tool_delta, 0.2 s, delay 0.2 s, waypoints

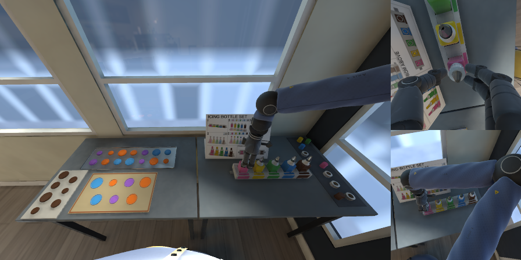R 278 605 431, 1 100 -1, -28 0 -96, 38, tips 0 -31 176, 15 29 178, -15 30 178. Base. Camera 1527, 0 66 75, 100 0 0

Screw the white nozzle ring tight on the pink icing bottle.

R501500500500500501492t500504500i500496500m500495500 B500500501
